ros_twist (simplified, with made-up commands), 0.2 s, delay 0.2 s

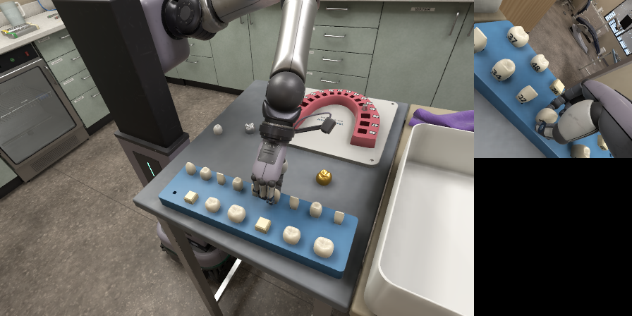R -241 -536 43, 0 0 -100, -100 -5 0, 9, tips 12 23 105, 13 53 105, 6 36 61, -8 34 54. Base. Camera -553 -708 477, 58 46 -67, 52 -84 -13

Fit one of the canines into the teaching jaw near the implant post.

twist: {linear: {x: 0.031, y: -0.005, z: 0.131}, angular: {x: 0.00, y: 0.00, z: -0.04}}
gripper: {position: 0.000}
thumb: {thumb_x: 0.000, thumb_y: 0.000, thumb_z: 0.000}
index: {index_x: 0.000, index_y: -0.005, index_z: 0.000}
middle: {middle_x: 0.000, middle_y: 0.000, middle_z: -0.006}
ring: {ring_x: 0.000, ring_y: 0.000, ring_z: -0.006}
cmd_vel: {linear: {x: 0.000, y: 0.000}, angular: {z: 0.00}}
